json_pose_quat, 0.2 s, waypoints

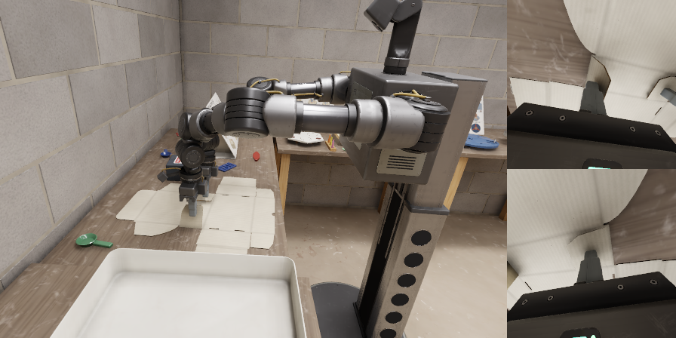R 625 -66 20, 0 12 -99, 0 -99 -12, 0. L 622 127 58, 0 -5 -100, 0 -100 5, 0. Base. Camera 397 925 581, 4 -91 -41, -100 -7 5
{"right": {"position": [0.625, -0.066, 0.020], "rotation": [0.060, -0.998, -0.002, 0.000], "gripper": 0.000}, "left": {"position": [0.622, 0.127, 0.058], "rotation": [0.023, 1.000, 0.001, 0.000], "gripper": 0.000}, "base": [0.000, 0.000, 0.000]}

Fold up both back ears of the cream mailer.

{"right": {"position": [0.624, -0.064, 0.015], "rotation": [0.060, -0.998, -0.002, 0.002]}, "left": {"position": [0.623, 0.106, 0.034], "rotation": [0.051, 0.999, 0.001, 0.000]}}
